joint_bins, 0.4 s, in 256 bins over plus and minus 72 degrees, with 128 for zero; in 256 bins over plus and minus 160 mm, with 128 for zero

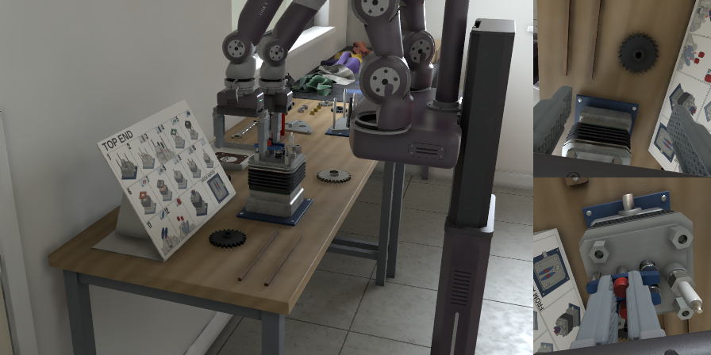R joints -37 11 51 80 0 38 -53, 362 41 199, 0 0 -100, -100 0 0, 15. L joints 12 11 22 117 0 31 -102, 361 252 243, -1 0 -100, 100 -1 -1, 94. Torso joints 838. Base. Camera -159 1514 694, 32 -88 -36, -94 -34 0

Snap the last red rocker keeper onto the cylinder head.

128 124 126 130 128 131 128 1 128 127 128 129 128 128 128 254 128 128 128 128
